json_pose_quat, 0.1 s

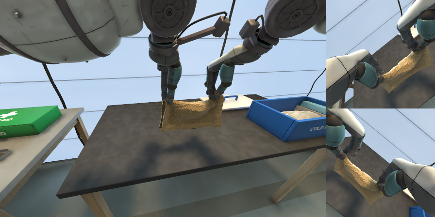R 608 -283 255, -1 -1 -100, 99 14 -1, 0, tips 21 56 150, 29 67 153, 6 69 153. L 612 -109 257, 0 0 -100, -99 17 0, 0, tips 23 -53 151, 30 -73 154, 5 -71 153. Base. Head -11 29. Camera 275 -18 407, 86 -17 -48, -20 -98 0
{"right": {"position": [0.608, -0.283, 0.255], "rotation": [0.000, -0.656, -0.755, 0.005], "gripper": 0.000, "thumb": [0.021, 0.056, 0.150], "index": [0.029, 0.067, 0.153], "middle": [0.006, 0.069, 0.153]}, "left": {"position": [0.612, -0.109, 0.257], "rotation": [0.002, 0.644, -0.765, 0.000], "gripper": 0.000, "thumb": [0.023, -0.053, 0.151], "index": [0.030, -0.073, 0.154], "middle": [0.005, -0.071, 0.153]}, "base": [0.000, 0.000, 0.000], "head": [-0.200, 0.499]}

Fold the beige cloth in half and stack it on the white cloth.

{"right": {"position": [0.608, -0.283, 0.256], "thumb": [0.025, 0.077, 0.140], "index": [0.029, 0.050, 0.146], "middle": [0.007, 0.063, 0.150]}, "left": {"position": [0.611, -0.108, 0.257], "thumb": [0.025, -0.077, 0.140], "index": [0.029, -0.053, 0.146], "middle": [0.006, -0.064, 0.150]}, "base": [-0.013, -0.035, -0.001], "head": [-0.201, 0.499]}
